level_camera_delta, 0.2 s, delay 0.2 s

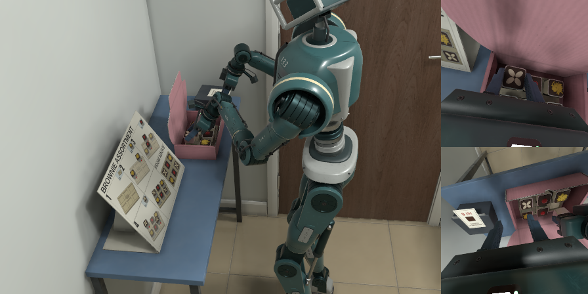R -61 1118 1738, -40 92 5, -12 0 -99, 52. L -199 1194 1596, -65 75 9, 14 0 99, 42. Base. Camera 1273, -4 62 78, 100 6 0

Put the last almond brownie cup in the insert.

R500500500 L500517498500499500497 B500500500
